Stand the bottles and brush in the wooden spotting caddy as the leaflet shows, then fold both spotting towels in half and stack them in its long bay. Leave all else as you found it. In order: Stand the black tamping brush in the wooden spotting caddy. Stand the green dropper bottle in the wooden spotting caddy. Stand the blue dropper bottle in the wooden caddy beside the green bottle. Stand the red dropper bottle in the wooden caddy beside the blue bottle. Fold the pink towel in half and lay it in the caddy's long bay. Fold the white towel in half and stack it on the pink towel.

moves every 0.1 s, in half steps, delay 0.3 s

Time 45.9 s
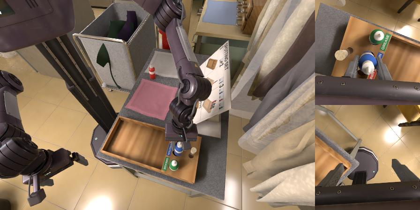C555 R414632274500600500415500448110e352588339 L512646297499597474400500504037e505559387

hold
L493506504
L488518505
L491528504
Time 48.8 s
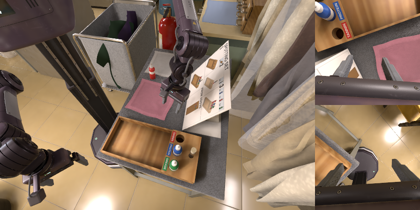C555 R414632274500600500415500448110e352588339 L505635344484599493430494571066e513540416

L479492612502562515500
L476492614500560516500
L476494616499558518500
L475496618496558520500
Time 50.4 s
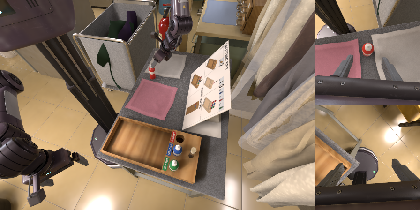C555 R414632274500600500415500448110e353588339 L489639422458586528556500583066e510511434

L480540513
L475552516
L472556517
L472554517
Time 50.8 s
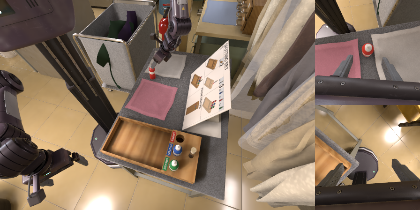C555 R413632274500600500415500448110e353588339 L487642423459587528556500583066e511512434

L475550516498500499468
L477540514
L482530512
L490516506
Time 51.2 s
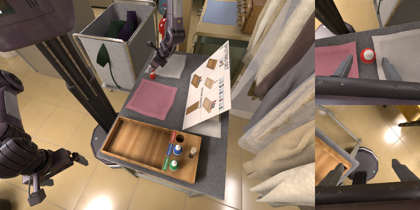C555 R414632274500600500415500448110e353588339 L482654427458587528556500583066e510523433

hold
L498498499
hold
L498498501500500500495
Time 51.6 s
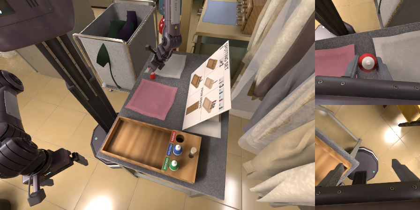C555 R414632274500600500415500448110e353588339 L479660428458587528556500583037e509528433

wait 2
L498472499501498498500
L500446494501496496500
L507440469500486494500
L515444440499474489500
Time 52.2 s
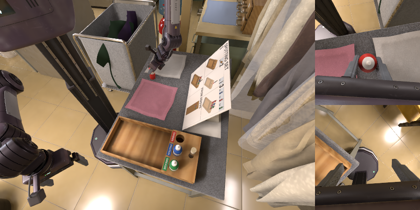C555 R414632274500600500415500448110e353588339 L479659428458587528555500583037e509528433

L527452412499464487500
L532462393500456485500
L534472385498450485500
L535478383496446486500
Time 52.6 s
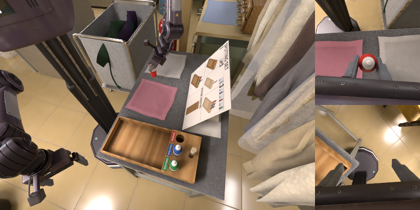C555 R413632274500600500415500448110e353588339 L482647419461589522543497590037e510517433

L536482381495444488500
L536484381495442488500
L536486381494440492500
L536488379493438496500
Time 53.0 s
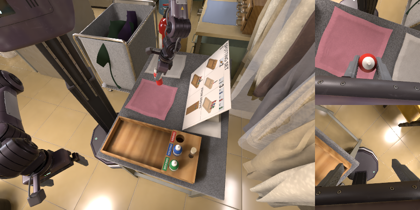C555 R414632274500600500415500448110e353588339 L491641393465594505505496600037e511514433

L538490380492438498500
L537492382492438500500
L536494381491440504500e506544471
L536494381488442505500e506548462
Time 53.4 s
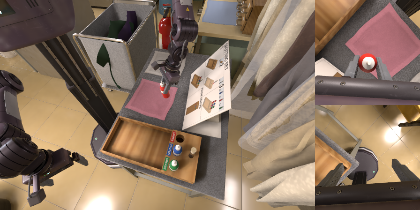C555 R414632274500600500415500448110e353588339 L499639366472595487459501591037e512520431

L536498379488446507500e501558461
L535506383489448509500
L535514389489454511500
L531520399489460509500
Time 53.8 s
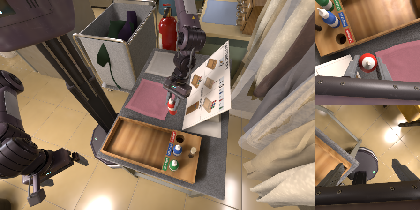C555 R414632274500600500415500448110e353588339 L508638339479592468423505564037e513531425

L520528429492470506500
L510532463495482505500
L503520488495492503500
L498504499498498499500
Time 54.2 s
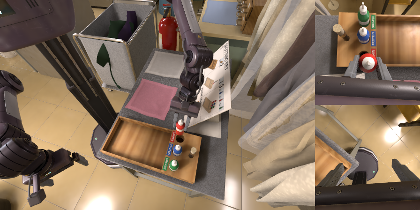C555 R414632274500600500415500448110e352588339 L515642316484588455406501535037e511545413

hold
hold
L496508501
L494520500
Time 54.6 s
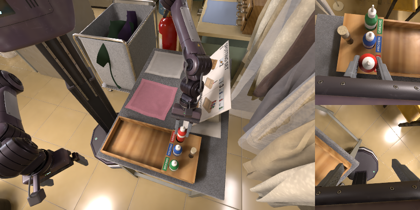C555 R414632274500600500415500448110e352588339 L516646313486587452404500530037e510550410

L494530500
L496534501
L498536501
L498534501500500500512
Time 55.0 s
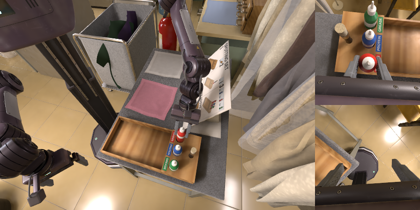C555 R414632274500600500415500448110e352588339 L516649313485587453405500530037e509551409

L498520501
L496506501
hold
hold
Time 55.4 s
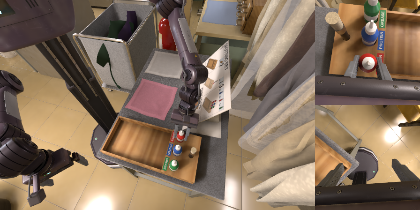C555 R414632274500600500415500448110e352588339 L516657313485587453405500530037e507555406

hold
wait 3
R505496526498498499460 L503474513
R514496554497494497460 L506452524499502498500
R519496580495490496460 L506448531498510491500
